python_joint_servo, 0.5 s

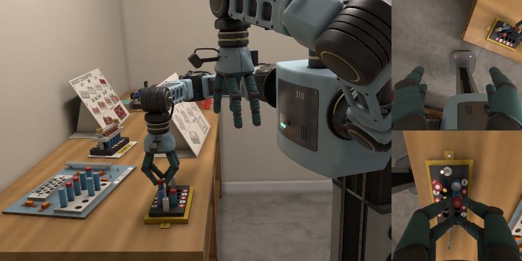R joints 81 53 -80 116 -94 95 -98, 425 -183 953, 0 0 -100, 94 -34 0, 13, tips 19 -13 130, 19 16 131, -19 6 128, -19 -7 128. L joints 136 40 -92 116 -45 99 -11, 308 102 1187, 0 0 -100, 0 -100 0, 112, tips 19 66 131, 19 -66 131, -19 -66 131, -19 66 131. Torso joints 687. Base. Camera 586 878 1390, -23 -93 -28, -97 26 -5
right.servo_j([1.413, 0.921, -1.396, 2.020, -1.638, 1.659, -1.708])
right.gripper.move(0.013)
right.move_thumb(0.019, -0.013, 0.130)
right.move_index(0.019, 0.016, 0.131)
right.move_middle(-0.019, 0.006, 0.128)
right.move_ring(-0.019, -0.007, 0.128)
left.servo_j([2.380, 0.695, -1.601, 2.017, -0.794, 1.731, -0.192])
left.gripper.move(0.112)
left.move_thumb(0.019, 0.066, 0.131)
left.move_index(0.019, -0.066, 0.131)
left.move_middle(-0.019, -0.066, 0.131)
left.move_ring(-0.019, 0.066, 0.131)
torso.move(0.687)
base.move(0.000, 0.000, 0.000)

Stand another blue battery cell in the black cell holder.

right.servo_j([1.379, 0.923, -1.417, 2.024, -1.677, 1.623, -1.707])
right.gripper.move(0.000)
right.move_thumb(0.019, -0.004, 0.127)
right.move_index(0.019, -0.001, 0.124)
right.move_middle(-0.019, -0.001, 0.125)
right.move_ring(-0.019, -0.001, 0.125)
